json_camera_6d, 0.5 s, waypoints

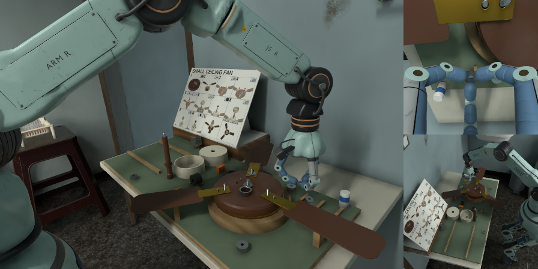R 249 124 626, 8 93 35, -11 -34 93, 16, tips 0 -16 133, 14 8 133, -14 7 133. Base. Camera 1198, -8 -93 -35
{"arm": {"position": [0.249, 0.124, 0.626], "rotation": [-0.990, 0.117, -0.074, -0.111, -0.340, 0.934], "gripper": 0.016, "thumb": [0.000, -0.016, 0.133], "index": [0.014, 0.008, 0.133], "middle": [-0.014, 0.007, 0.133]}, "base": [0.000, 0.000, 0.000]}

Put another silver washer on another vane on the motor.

{"arm": {"position": [0.098, 0.106, 0.630], "rotation": [-0.959, -0.024, 0.282, 0.272, -0.354, 0.895], "gripper": 0.001, "thumb": [0.000, -0.013, 0.131], "index": [0.009, 0.005, 0.130], "middle": [-0.009, 0.005, 0.129]}, "base": [0.000, 0.000, 0.000]}
